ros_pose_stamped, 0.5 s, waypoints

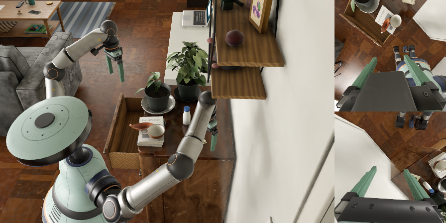R 484 -232 1152, 0 0 -100, 0 100 0, 80. L 382 232 1302, 0 0 -100, 0 -100 0, 80. Camera -210 -835 2139, 48 58 -67, 75 -66 -3
right_pose: {position: {x: 0.4842, y: -0.2321, z: 1.1521}, orientation: {x: 0.000, y: 1.000, z: 0.000, w: 0.000}}
right_gripper: {position: 0.0800}
left_pose: {position: {x: 0.3818, y: 0.2321, z: 1.3019}, orientation: {x: 1.000, y: 0.000, z: 0.000, w: 0.000}}
left_gripper: {position: 0.0800}

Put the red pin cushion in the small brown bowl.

right_pose: {position: {x: 0.4706, y: -0.2212, z: 1.1812}, orientation: {x: 0.046, y: 0.958, z: 0.274, w: 0.072}}
